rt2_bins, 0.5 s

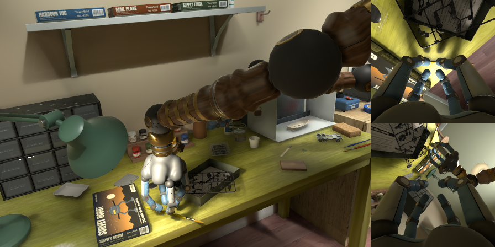R 761 80 235, 43 78 -45, 26 37 89, 41, tips 0 -30 178, 31 0 179, 0 31 179, -31 0 179. L 804 328 39, 4 0 -100, -70 -71 -2, 28, tips 0 24 179, 24 0 179, 0 -24 178, -24 0 179. Camera 385 934 574, 45 -82 -35, -89 -45 -8

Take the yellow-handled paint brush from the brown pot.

0 128 128 128 128 128 128 201 128 128 128 128 128 128 128 128 128 128 128 128 129 128 126 128 131 126 218 128 128 128 128 128 128 128 128 128 128 128 128
